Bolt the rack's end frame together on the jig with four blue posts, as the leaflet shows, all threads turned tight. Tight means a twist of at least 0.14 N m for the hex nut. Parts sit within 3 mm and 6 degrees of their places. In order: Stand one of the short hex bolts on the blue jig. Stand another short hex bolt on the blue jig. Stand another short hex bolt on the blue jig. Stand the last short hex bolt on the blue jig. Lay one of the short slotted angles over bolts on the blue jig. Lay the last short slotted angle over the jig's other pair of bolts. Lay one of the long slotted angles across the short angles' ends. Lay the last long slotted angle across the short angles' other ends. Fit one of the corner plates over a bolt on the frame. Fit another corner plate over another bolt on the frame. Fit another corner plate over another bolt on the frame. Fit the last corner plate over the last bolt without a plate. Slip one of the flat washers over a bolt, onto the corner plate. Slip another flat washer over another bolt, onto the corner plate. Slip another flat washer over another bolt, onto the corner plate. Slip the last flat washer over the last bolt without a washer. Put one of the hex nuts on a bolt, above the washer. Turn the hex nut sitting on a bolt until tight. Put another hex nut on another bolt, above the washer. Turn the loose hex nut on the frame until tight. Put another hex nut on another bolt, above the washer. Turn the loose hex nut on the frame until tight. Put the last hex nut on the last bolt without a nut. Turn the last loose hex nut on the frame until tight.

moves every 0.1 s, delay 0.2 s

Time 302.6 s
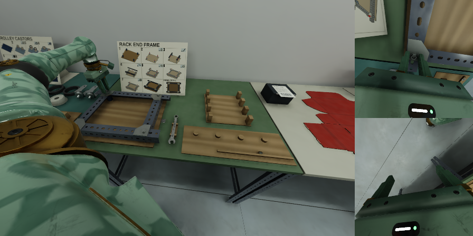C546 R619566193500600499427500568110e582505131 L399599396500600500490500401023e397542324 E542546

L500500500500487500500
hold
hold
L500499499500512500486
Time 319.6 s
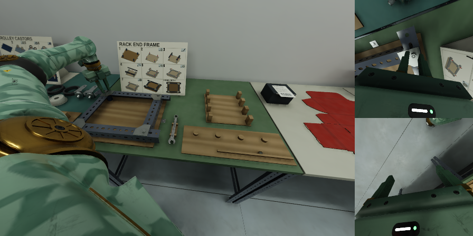C546 R619566193500600499427500568110e582505131 L399600396500600499553500585023e397540324 E542546

L500499500500442499500e499502500
L499499500500442500500
L500500500500443500500
L499500499499442500500
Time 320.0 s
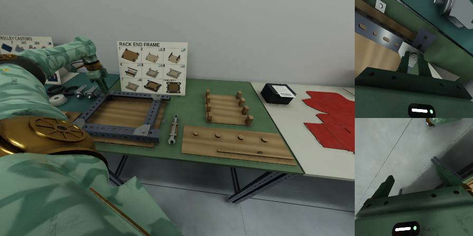C546 R619566193500600499427500568110e582505131 L399600396501600500472500596023e397539324 E542546

L500499499500442500500
L500500500500442500500
L500500500500442499500
L500500500500442499500
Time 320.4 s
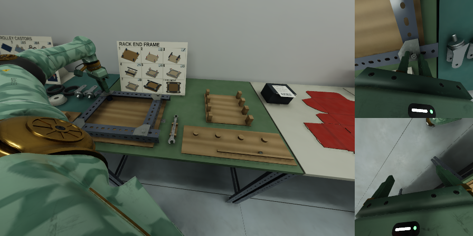C546 R619566193500600499427500568110e582505131 L399599396500600500410500544023e397539323 E542546

L500499500500442500500
L500499499500442500500
L500499499500442499500
L500499500500443499500e499503501
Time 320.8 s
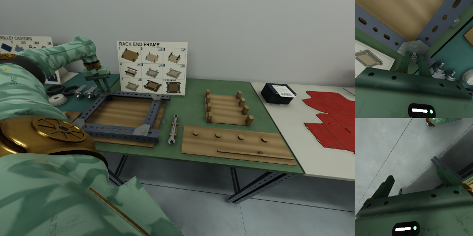C546 R619566193500600499427500568110e582505131 L399600396500600500407500462023e397539324 E542546

L500499500500443500500
L500500500500442500500
L499501499500442500500
L500499500500446499500
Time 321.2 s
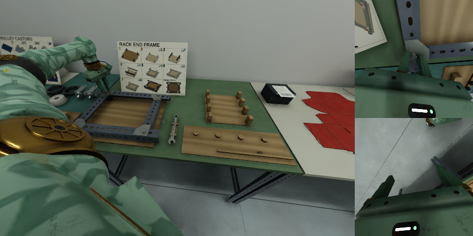C546 R619566193500600499427500568110e583505131 L399600396501600500466500406023e397539324 E542546

L500499500500465500500
L500499500500487500500
hold
L500500500
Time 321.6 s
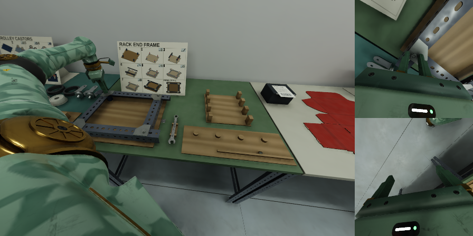C546 R619566193500600499427500568110e583505131 L399600396501600500536499407023e397539324 E542546

L500500500500502500483
L500500500500512500500
L500499500500524500500
L500500500500539500500
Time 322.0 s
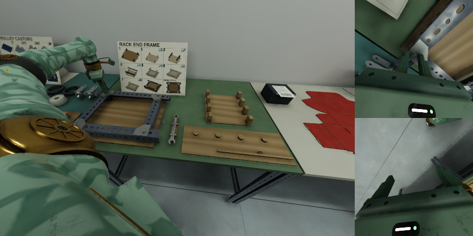C546 R619566193500600499427500568110e582505131 L399600396500600500536499407014e397539324 E542546

L500500500500550500500
L500500500500556500500
L499500500500557500500
L499500500501557500500
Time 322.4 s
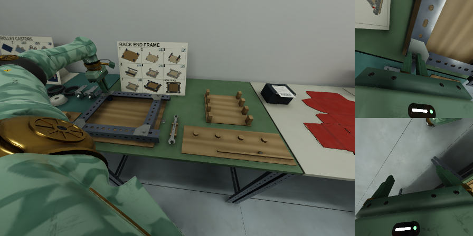C546 R619566193500600499427500568110e582505131 L399600396501600499486499401012e398540324 E542546

L500500500501557500500
L500500501500557500500
L500500501500557500500
L500500501501557500500
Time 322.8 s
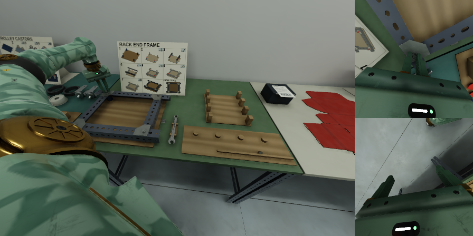C546 R619566193500600499427500568110e582505131 L399600396501600500418500443012e397539324 E542546

L500500501501557500500
L500500501501557500500
L501500501501556500500
L501500501501557500500
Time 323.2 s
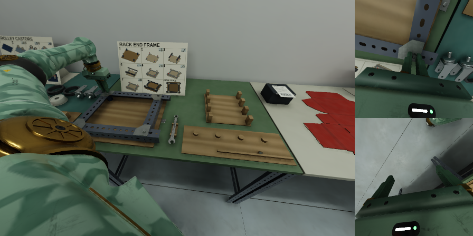C546 R619566193500600499427500568110e582505131 L399600396501600499402501522012e397540324 E542546

L501500501501557500500
L501500501501557500500
L502500501500556500500
L502500500500557500500
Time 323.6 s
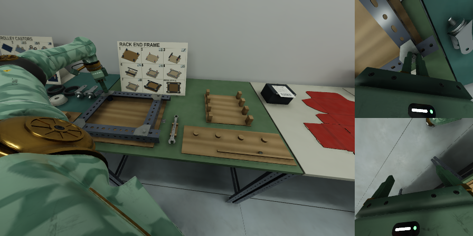C546 R619566193500600499427500568110e583505131 L398600396500600499450501587012e397540324 E542546

L502500500501557499500
L502500500501557499500
L502500500500557500500
L502500499500558500500
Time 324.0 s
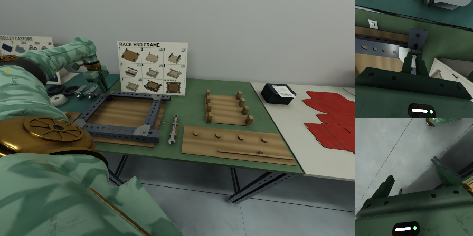C546 R619566193500600499427500568110e583505131 L398600396500600500529500596012e397540324 E542546

L502500499500554500500
L501500499500535499500
L501500499500514499500
hold
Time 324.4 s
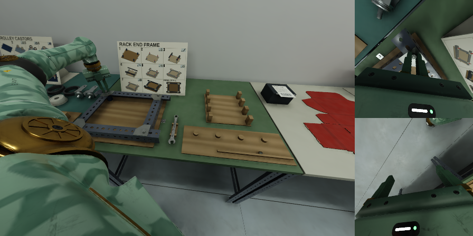C546 R619566193500600499427500568110e583505131 L398600396500600500589500546012e397540324 E542546

hold
L501500499500501500510
hold
hold
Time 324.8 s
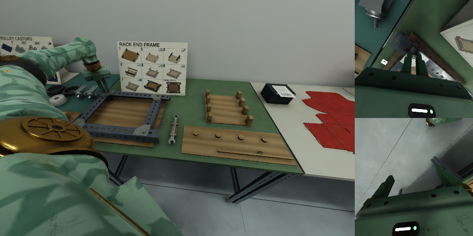C546 R619566193500600499427500568110e582505131 L398600396500600500594500535012e397540324 E542546

hold
L501495499
L502485498
L510476495
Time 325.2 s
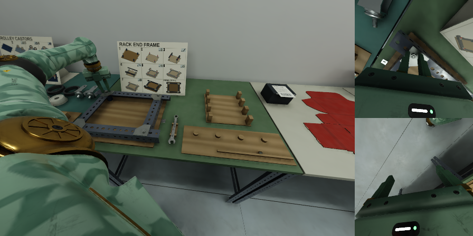C546 R619566193500600499427500568110e582505131 L399600396500600500594500534022e397540324 E542546

L523472489500501500500e493492493
L536478483500503500500
L545489478500504500500
L550497475499504499500
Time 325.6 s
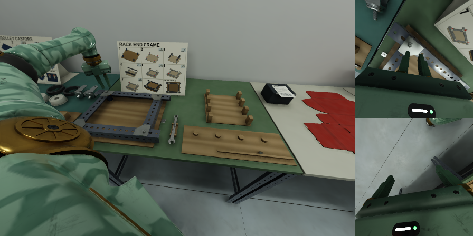C546 R619566193500600499427501568110e582505131 L405590393500600500594500533022e395537321 E542546

L551500474499504499500
L552500475499504499500
L552500475499504499500
L552500475499503499500
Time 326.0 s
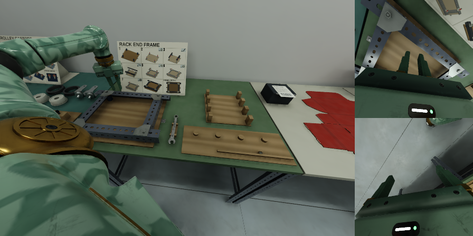C546 R619566193500600499427501568110e582505131 L425589383500600500596500528022e393533318 E542546

L552500475500503499500
L552500475500504500500
L552500475499504500500
L552501475499504499500
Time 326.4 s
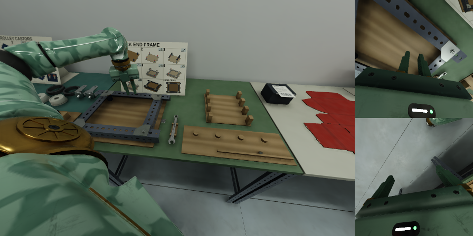C546 R619566193500600499427501568110e582505131 L447589372500600501597500523022e394534320 E542546

L552501475499504499500
L552500475500504499500e531529523
L552500475500504500500e535524523
L551499475500504500500
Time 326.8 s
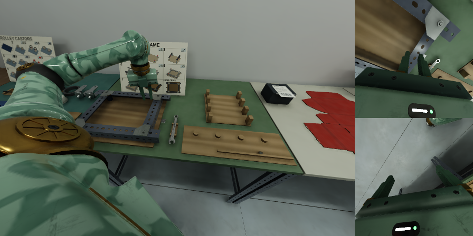C546 R619566193500600499427501568110e582505131 L468589362500600500599500517022e403546329 E542546

L551500475499504500500
L551500476499503499500
L551500475500503499500
L551499475500504499500
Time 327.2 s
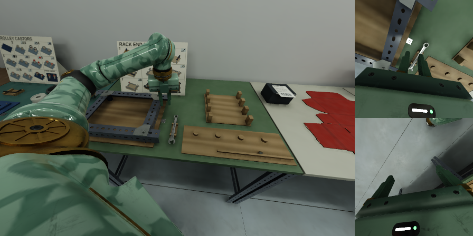C546 R619566193500600499427501568110e582505131 L490589351500600500599500511022e419554338 E542546

L550499475500504500500e548499511
L550500475499504500500e549497508
L551499475500504499500
L551500476500504499500
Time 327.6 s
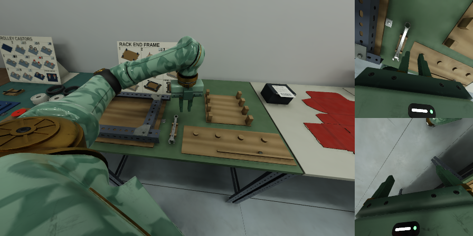C546 R619566193500600499427501568110e582505131 L511589341499600500600501506022e439556344 E542546

L551500476500503499500
L551500475500503499500
L550499475500504499500e552503489
L550499476499504499500
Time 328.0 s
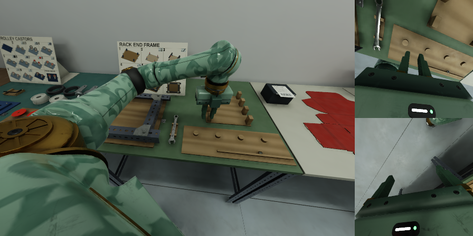C546 R619566193500600499427501568110e582505131 L532589331499600500600501501022e461555344 E542546

L551500476499504499500
L551500475500504499500
L550500475500504499500
L550499476500503499500e548503468
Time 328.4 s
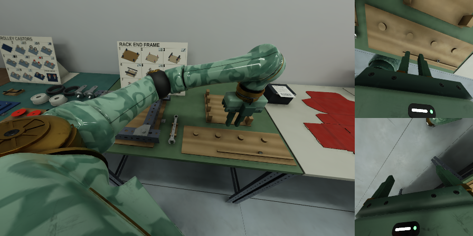C546 R619566193500600499427501568110e582505131 L553589320499600500600501495022e484555338 E542546

L551499476500503499500
L546507478500503499500
L536517483500503498500
L524527489500502498500
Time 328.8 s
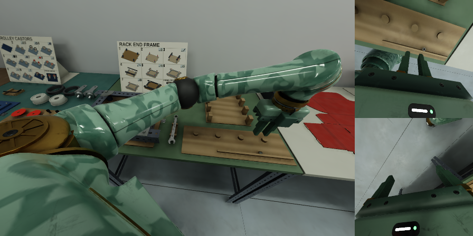C546 R619566193500600499427501568110e582505131 L574588310499600500599501490022e504554325 E542546

L511533496500501499500
L502532500
L499527501
L499517501
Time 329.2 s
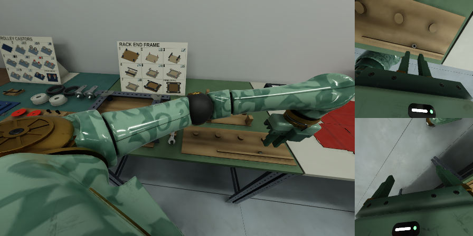C546 R619566193500600499427500568110e582505131 L583600305499600500599501487022e513560314 E542546

L499508500
hold
hold
hold
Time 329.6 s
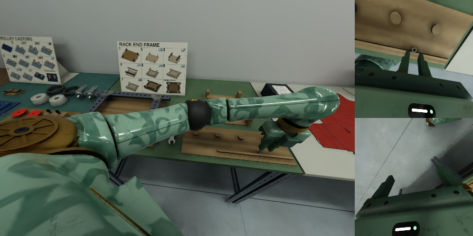C546 R619566193500600499427500568110e582505131 L583606306500600500599500487022e512565313 E542546

hold
L501508503
L501515505
L501518504500499500500
L500515503
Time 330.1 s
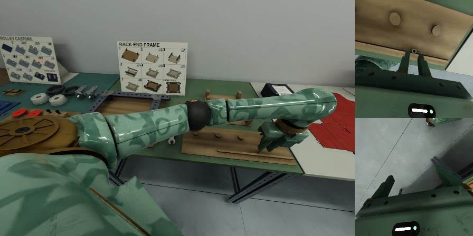C546 R619566193500600499427500568110e582505131 L583608306500600500599500487022e512565313 E542546

L500512501
L500509500
hold
L499501500
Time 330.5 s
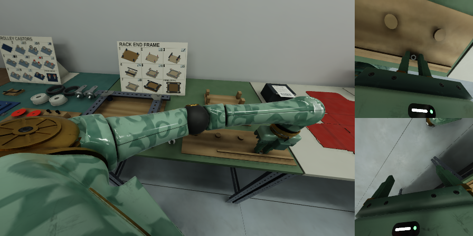C546 R619566193500600499427500568110e582505131 L583614307500600500599500488022e512569312 E542546

hold
hold
L500500500500500500488
hold
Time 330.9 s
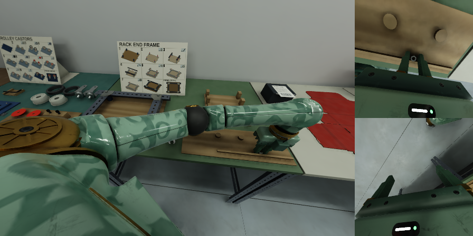C546 R619566193500600499427500568110e582505131 L583615307500600500599500488022e511569311 E542546

hold
hold
L499499499500500500497
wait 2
L500500500
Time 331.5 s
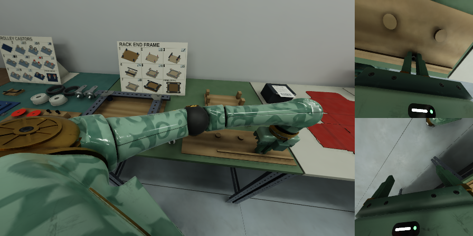C546 R619566193500600499427500568110e582505131 L583615307500600500599500488012e511569311 E542546

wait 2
L500500504
L500500508
L500499507501500499500
hold
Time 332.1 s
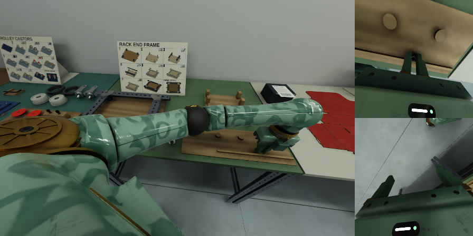C546 R619566193500600499427500568110e582505131 L583615308500600500599500488012e512569311 E542546

L499500500
hold
L499500500500500500510
hold
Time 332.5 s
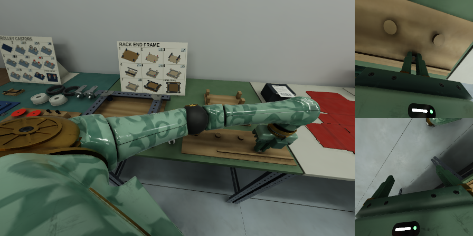C546 R619566193500600499427500568110e582505131 L583615310501600501599499488012e511569312 E542546

hold
L500499499
L500498499
L500495499
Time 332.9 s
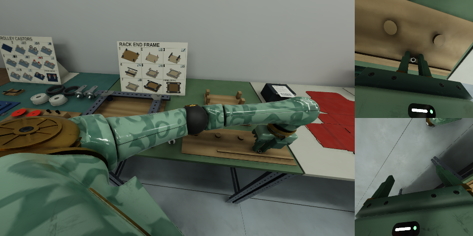C546 R619566193500600499427500568110e582505131 L583615310501600500599499488022e511569312 E542546

L500491500499500501500
L499489500
L499490500
L500494500
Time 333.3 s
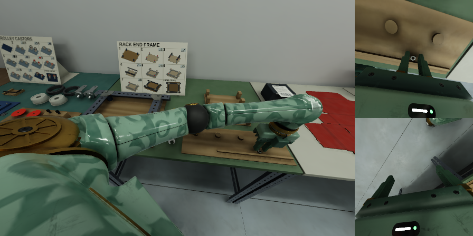C546 R619566193500600499427500568110e582505131 L583613310500600500599500488022e511568312 E542546

hold
hold
hold
hold
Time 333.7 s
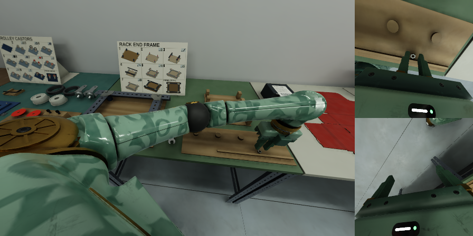C546 R619566193500600499427500568110e582505131 L584611310500600500599500488022e512567312 E542546

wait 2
L498504497
L498508494500501500500
L499509495
L500508497
hold
L499502500
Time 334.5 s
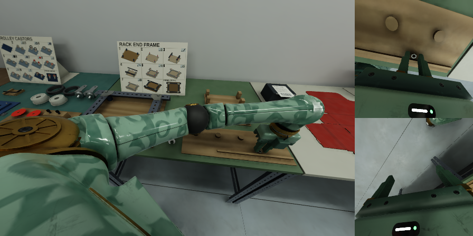C546 R619566193500600499427500568110e582505131 L583613308500600500599500487022e511569312 E542546

hold
hold
L500499500500500500487
hold
hold
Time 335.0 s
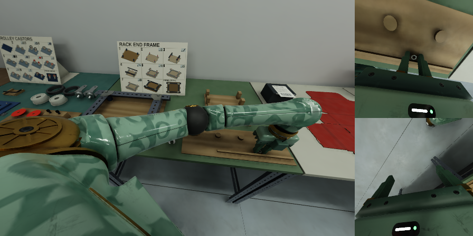C546 R619566193500600499427500568110e582505131 L583615308500600500599500487022e511569311 E542546

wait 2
L499499500500500500497
L499499500500500500497
L499500500500500500497
L500500499500500500497
L500498499500500500497
L500490500500500500497
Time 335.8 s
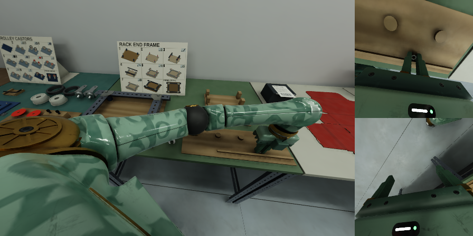C546 R619566193500600499427500568110e582505131 L583615308500600500599500487012e511569312 E542546

L499482500500500500497
L499470500500500500497
L500460500500500500497
L500456499500500500505
